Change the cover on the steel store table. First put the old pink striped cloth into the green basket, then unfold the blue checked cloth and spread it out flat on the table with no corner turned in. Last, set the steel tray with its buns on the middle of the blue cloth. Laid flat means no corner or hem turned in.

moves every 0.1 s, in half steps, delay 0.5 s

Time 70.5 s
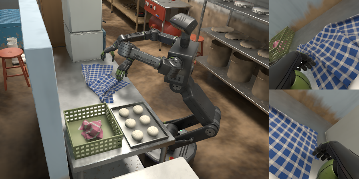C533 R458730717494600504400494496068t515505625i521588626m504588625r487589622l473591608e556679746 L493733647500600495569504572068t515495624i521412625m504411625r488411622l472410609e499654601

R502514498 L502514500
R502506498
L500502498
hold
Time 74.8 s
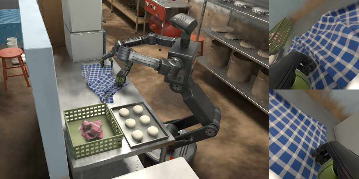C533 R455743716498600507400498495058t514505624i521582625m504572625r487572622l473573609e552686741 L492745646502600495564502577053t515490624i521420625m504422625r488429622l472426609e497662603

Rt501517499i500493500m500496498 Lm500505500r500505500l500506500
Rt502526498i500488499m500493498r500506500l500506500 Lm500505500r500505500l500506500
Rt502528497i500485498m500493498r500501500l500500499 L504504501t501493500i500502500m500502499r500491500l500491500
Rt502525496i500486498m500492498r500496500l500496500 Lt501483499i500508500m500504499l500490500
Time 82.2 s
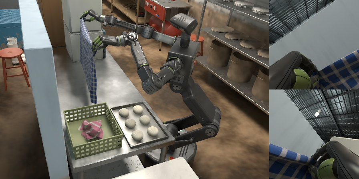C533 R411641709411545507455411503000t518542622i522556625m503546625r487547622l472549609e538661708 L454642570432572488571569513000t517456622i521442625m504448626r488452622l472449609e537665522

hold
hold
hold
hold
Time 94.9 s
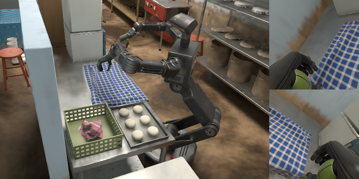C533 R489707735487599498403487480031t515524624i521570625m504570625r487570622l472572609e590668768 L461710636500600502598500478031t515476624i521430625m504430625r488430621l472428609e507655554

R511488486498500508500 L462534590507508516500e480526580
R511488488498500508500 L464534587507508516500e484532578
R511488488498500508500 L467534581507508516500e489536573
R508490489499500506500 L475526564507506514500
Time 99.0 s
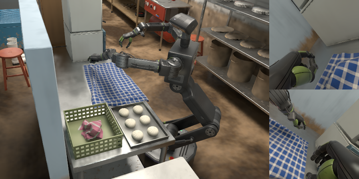C533 R492701730474596495406473481031t515524624i521570625m504570625r487570622l472572609e597668770 L433733683468594515585535462000t533422594i529390621m506459564r490463558l478463554e495674597

L501526496
L500518498
L502512498
hold
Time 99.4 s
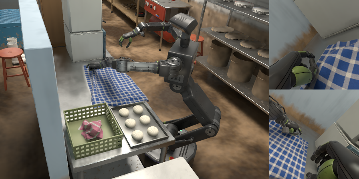C533 R492701730473596495406473481031t515524624i521570625m504570625r487570622l472572609e597668770 L430747683466593515585537463000t533422594i529390621m506459564r490462559l478463554e496681600

hold
L500498498
hold
hold
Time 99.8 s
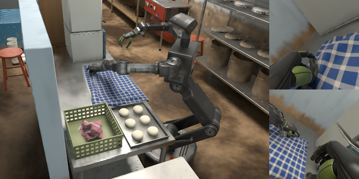C533 R492701730474596495406473481031t515524624i521570625m504570625r487570622l472572609e597668770 L430752683466593515585537463000t533422594i529390621m506459564r490462559l478463554e496686601

hold
L500500498
hold
L500500498
L500502498m500501500
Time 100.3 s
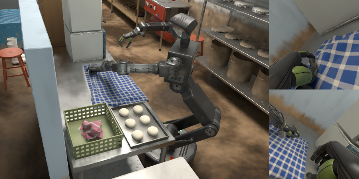C533 R492701730474596495406473481031t515524624i521570625m504570625r487570622l472572609e597668770 L430753683466593515585537463000t533422594i529390621m506459564r490462559l478463554e496687602

L500502500
hold
hold
L501500496
L499500496500500498500
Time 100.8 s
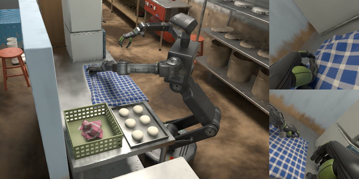C533 R492701730474596495406473481031t515524624i521570625m504570625r487570622l472572609e597668770 L430753683466593515585537463000t533422594i529390621m506459564r490462559l478463554e496687602

L497498495498500491500
L495494495493500482500
L489490492491498476500m500500501
L478492485490498478500
L466498475493498484500i498501501
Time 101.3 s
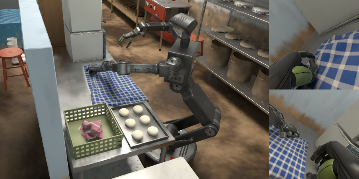C533 R492701730474596495406473481031t515524624i521570625m504570625r487570622l472572609e597668770 L430753683466593515585537463000t533422594i529390621m506460563r490462559l478463554e497687602

L460502467
L457502461i496502501m500500499
L455500458500496500500
L453500458500494502500i495504502
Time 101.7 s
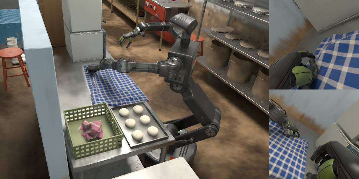C533 R493700730473596495406473481031t515524624i521570625m504570625r487570622l472572609e597668770 L429752683476597511589526462000t533422594i530389621m506460564r490462559l478463554e497684605

L455500458501496506500
L459500461504498511500
L459500459504498513500
L461500462504498513500
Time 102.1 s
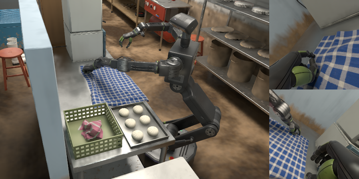C533 R492701730474596495406473481031t515524624i521570625m504570625r487570622l472572609e597668770 L422751678483598509590519461000t533422594i531388621m506460564r490462559l478463554e497684607

L462498466505498513500i501499499
L461500470505498513500i502499499
L468504475504500511500i502498499
R500498498 L479506482503500507500
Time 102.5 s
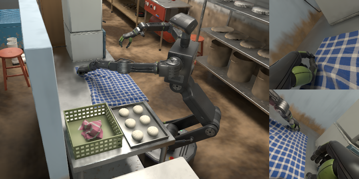C533 R492701730474596495406473481031t515524624i521570625m504570625r487570622l472572609e597668770 L411752670477597511589526463000t533422594i527391622m506460564r490462559l478463554e497688605

L490504488
hold
L503496496500500502500
L504496499
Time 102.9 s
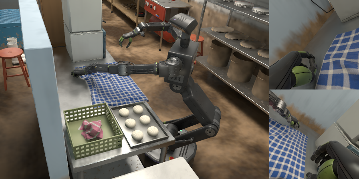C533 R492701730474596495406473481031t515524624i521570625m504570625r487570622l472572609e597668770 L402752664469594513587534464000t533422594i527391622m506460564r490462559l478463554e498692607

L505496497
R502498498 L506490499
L508480500
L513464496
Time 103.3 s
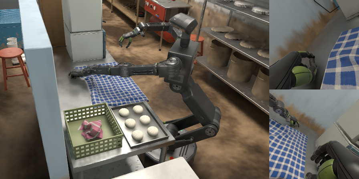C533 R492701730474596495406473481031t515524624i521570625m504570625r487570622l472572609e597668770 L399753662466593515586537465000t533422594i528390621m506460563r490462559l478463554e500696612

L522448492
L536442483501498496500
L555446468500496490500
L570458455497494485500e496442409
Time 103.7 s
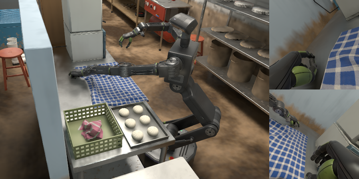C533 R492701730474596495406473481031t515524624i521570625m504570625r487570622l472572609e597668770 L399752662466593514586537464000t533422594i528390621m506460563r490462559l478463554e499694609

L578470446495494483500e504448411
L583478441494492480500e513458417
L586480440494492480500e515466424
L586484440492492478500e520470429
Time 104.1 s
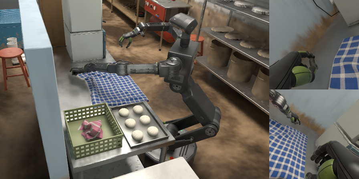C533 R492701730474596495406473481031t515524624i521570625m504570625r487570622l472572609e597668770 L403744660466593514586537465000t533422594i529390621m506460563r490462559l478463554e496685597

L584480439494492478500e524468433
L581490443493494482500
L575508450495494485500
L565528462496496489500
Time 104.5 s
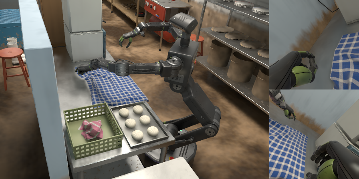C533 R492701730473596495406473481031t515524624i521570625m504570625r487570622l472572609e597667770 L419736649475597509591526469000t533422594i529390621m506460563r490462559l478463554e496674577

L555544470
L541550480
L523544488e504512493
L511536496
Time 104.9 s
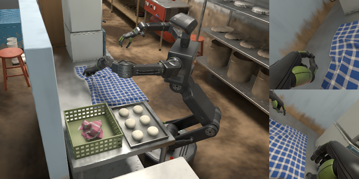C533 R492700730474596495406473481031t515524624i521570625m504570625r487570622l472572609e597668770 L439733634489599503596512474000t533422594i529390621m506460563r490462559l478463554e503668558

L504530499
L502522500
L502516500
hold
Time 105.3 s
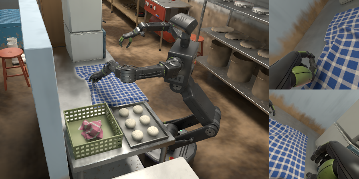C533 R492701730474596495406473481031t515524624i521570625m504570625r487570622l472572609e597668770 L449741629492600502597508476000t533422594i529390621m506460563r490462559l478463554e505672553

L502502500
hold
Li501501500
hold
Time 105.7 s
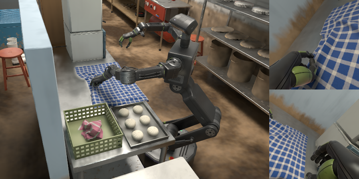C533 R492701730474596495406473481031t515524624i521570625m504570625r487570622l472572609e597668770 L450748628492600502597508475000t533422594i529390621m506460563r490462559l478463554e504674554

L498502498499500496500
L495500495499500494500
L484500491499498494500
L469502484497496493500
L460504478497496493500i499499500
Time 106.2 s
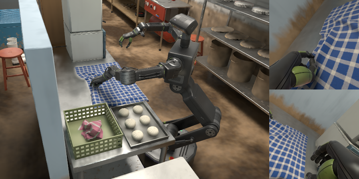C533 R492701730474596495406473481031t515524624i521570625m504570625r487570622l472572609e597668770 L450749628492600502597509476000t533422594i528390621m506460563r490462559l478463554e504675554

L455506473498496498500
L453508470498494500500i498498500
L453508470498494500500i497498500
L451508468498494500500i496497500
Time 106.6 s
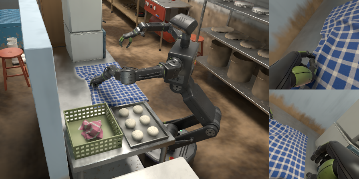C533 R492701730474596495406473481031t515524624i521570625m504570625r487570622l472572609e597668770 L448749627494600502597506476000t533422594i530391621m506460563r490462559l478463554e504674554

L449508467498494500500e493498515
L451510470498492500500i496497499
L455510471i495497499
L464510475498494498500
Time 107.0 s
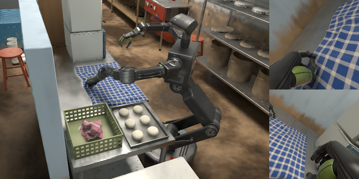C533 R492701730474596495406473481031t515524624i521570625m504570625r487570622l472572609e597668770 L439749624495600502597505478000t533422594i532392622m506460563r490462559l478463554e503674556

L474508476i495497499
L485508483i495497498
Li495498499
hold
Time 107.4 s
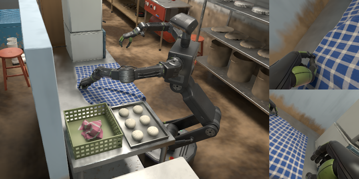C533 R492700730473596495406473481031t515524624i521570625m504570625r487570622l472572609e596668770 L429749619493600502598507480000t533422594i531391622m506460563r490462559l478463554e502674558

Li496499500
Li497500500
Li497500500
hold
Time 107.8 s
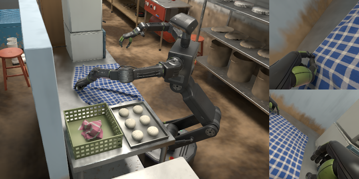C533 R492701730474596495406473481031t515524624i521570625m504570625r487570622l472572609e597668770 L423749616493600502598507481000t533422594i529389621m506460563r490462559l478463554e501675560

Li497501500
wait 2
Li497502501
L500502490
L500496492
L500482492i498502502
L501460496i499503502
L499448514500500502500i501501501
L493458545502506511500i502500500
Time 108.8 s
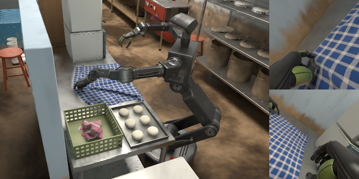C533 R492701730474596495406473481031t515524624i521570625m504570625r487570622l472572609e597668770 L423749616493600502598507482000t533422594i528389620m506460563r490462559l478463554e501675560

R502498500 L485474576505512517500i502499499e484494542
L478492591504516519500
L476500597504516519500
L476504599506516522500
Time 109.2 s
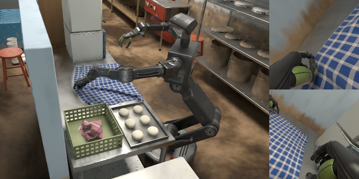C533 R492701729474596495406473481031t515524624i521570625m504570625r487570622l472572609e597668770 L422746615494600501598506483000t533422594i526390622m506460563r490462559l478463554e502674559

L479504596506516522500
R504496499 L482510590505514517500
L485518583504510513500e494532572
L492530572502504509500e498532573
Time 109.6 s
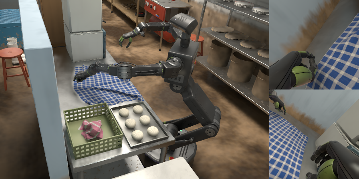C533 R492700730474596495406473481031t515524624i521570625m504570625r487570622l472572609e597668770 L418740630484599505595517475000t533422594i528390622m506460563r490462559l478463554e499673567

L497538555
L501538535
L501536516
L501532504
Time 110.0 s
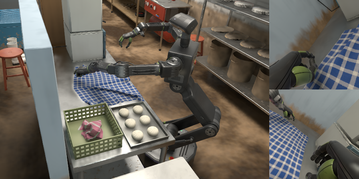C533 R492701730474596495406473481031t515524624i521570625m504570625r487570622l472572609e597668770 L413742651471595511589531465000t533422594i528390621m506460563r490462559l478463554e496679581

L502526500
L502518498
L503518496i501501501
Li501503501
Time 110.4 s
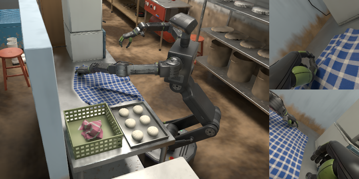C533 R492701730474596495406473481031t515524624i521570625m504570625r487570622l472572609e597668770 L412750664468594512587534464000t533422594i528390621m506460563r490462559l478463554e496686595

Li501504502
hold
Li500505502
hold
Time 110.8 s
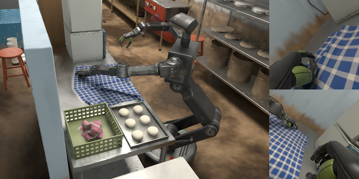C533 R493700730473596495406473481031t515524624i521570625m504570625r487570622l472572609e597668770 L412754665467593513586536464000t533422594i528388620m506460563r490462559l478463554e497690597

L499516496
L495516493i500505502
L488516487497500495500
L479518484i500504502
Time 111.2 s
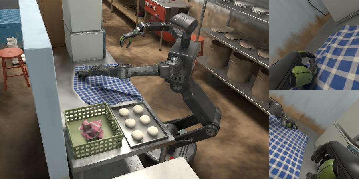C533 R493700730473596495406473481031t515524624i521570625m504570625r487570622l472572609e597668770 L411754665465593514586537464000t533422594i529388620m506460563r490462559l478463554e497691597

L470520478497498495500i498504502
L467520473496496497500
L467520471496496497500i495505503
L467518469496496497500i494506503
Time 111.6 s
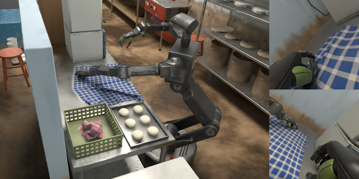C533 R493700730473596495406473481031t515524624i521570625m504570625r487570622l472572609e597668770 L410754665465593515585538464000t533422594i530390621m506460563r490462559l478463554e497692598

L473516472i493506503
L482516476495494497500i492507503
L492518478t499501502i492507503e513520529
L498518479i492508503
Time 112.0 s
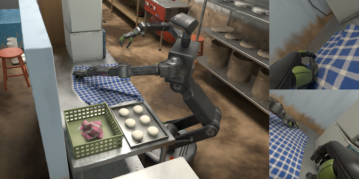C533 R493700730473596495406473481031t515524624i521570625m504570625r487570622l472572609e597668770 L404754664464592516584539463000t533422594i533389620m506460563r490462559l478463554e498694605

Li492508503
R498502498500500500500 Lt498502503i493509503
Li493510503
Lt498503503i493510503
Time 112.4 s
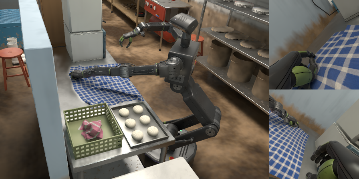C533 R493701730474596495406473481031t515524624i521570625m504570625r487570622l472572609e596668770 L399755662462591517584541463000t533421593i532388621m506460563r490462559l478463554e501698611

R498502498 L500508482t499503504i493511503
R498504498500502500500 L501500484
R496508497500506500500 L505482487t499503504i495511503e482464460
R494510499500508500500 L508460489499498496500i497510503e472446437
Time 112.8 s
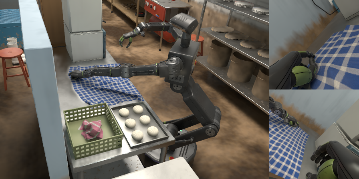C533 R493700730473596495406473481031t515524624i521570625m504570625r487570622l472572609e596668770 L399755662463591517583541463000t533421593i529388621m506460563r490462559l478463554e501698612

R496516499500510500500 L520442484499494494500t501500499i500505502
R496512501502510502500 L536430475499490494500t501499498i503498500
R498518502502510500500 L553444458500484492500i505493498
R494520501500512500500 L565458440498478489500t500499498i505492498
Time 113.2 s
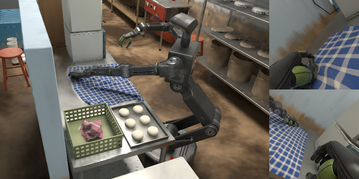C533 R492701730473596495406473482031t515524624i521570625m504570625r487570622l472572609e596668770 L399754661463592516584540464000t532422595i526390621m506460563r490462559l478463554e501697612

R490520498500512500500 L569466428498474487500t500499499e508450410
R490518500500512500500 L570470424499474485500e512454421
R491518502500512500500 L570472424497474485500i500500499e516462428
R493520503500510500500 L572472425497474485500e520468433
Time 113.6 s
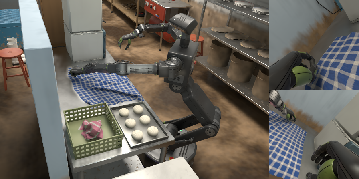C533 R490704730473596497405472488031t515524624i521570625m504570625r487570622l472572609e595669769 L402744657465593512587537467000t532423596i524398624m506460563r490462559l478463554e496684596

R494518501500510502500 L572472425497474485500e523470435
R494518501500512502500 L570478424497472485500i500499500e524478442
R493518503500512500500 L569486422498470487500e525486444
R491518502502512500500 L567492418500468490500e527492444
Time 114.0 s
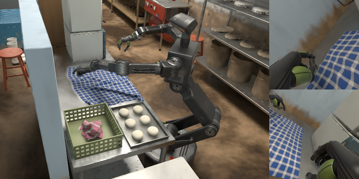C533 R488709731473596499404473497031t515524624i521570625m504570625r487570622l472572609e593671769 L416736642471595506594530483000t532422594i529390622m506460563r490462559l478463554e497673576

R493518503502512500500 L568498416500468492500e529496447
R493520503500512500500 L568504416500466492500e531506445
R493518503500512500500 L566504415499466494500e533518445
R492518500500510500500 L566504415499466494500e537512446
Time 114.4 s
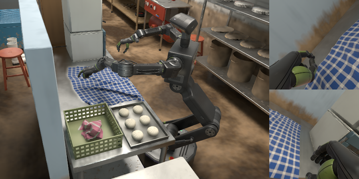C533 R486714732472596501404472505031t515524624i521570625m504570625r487570622l472572609e591673768 L431731626479598499598521502000t532422594i529390621m506460563r490462559l478463554e501667561

R493518503500510500500 L564504417499466494500
R493518503500510500500 L560504422499468494500
R495514503500510500500 L552504435501474494500
R498508502 L536502454501482496500
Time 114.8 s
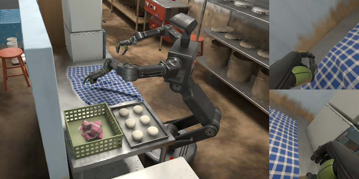C533 R484718733473596504405472514031t515524624i521570625m504570625r487570622l472572609e587675767 L445730608484599495595517526000t532422594i529390621m506460563r490462559l478463554e508666548

R500504502500504500500 L521500476499490496500
L510500492
hold
L502498500500498500500
